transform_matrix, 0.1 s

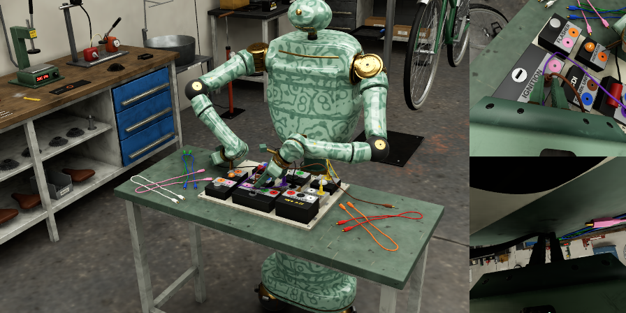R 293 -333 875, -29 -77 -57, 94 -35 0, 10. L 465 -9 936, 20 -62 -76, -95 -32 1, 15. Base. Camera 1938 888 1877, -75 -50 -43, -54 84 -5
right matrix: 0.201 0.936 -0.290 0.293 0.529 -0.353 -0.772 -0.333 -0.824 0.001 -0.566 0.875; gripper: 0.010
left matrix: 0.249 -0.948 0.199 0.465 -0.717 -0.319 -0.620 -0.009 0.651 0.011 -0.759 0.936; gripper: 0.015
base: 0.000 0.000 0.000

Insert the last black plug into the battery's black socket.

right matrix: 0.202 0.936 -0.288 0.293 0.540 -0.351 -0.765 -0.334 -0.817 -0.001 -0.576 0.871; gripper: 0.000
left matrix: 0.252 -0.948 0.196 0.466 -0.718 -0.319 -0.619 -0.009 0.649 0.015 -0.761 0.940; gripper: 0.026
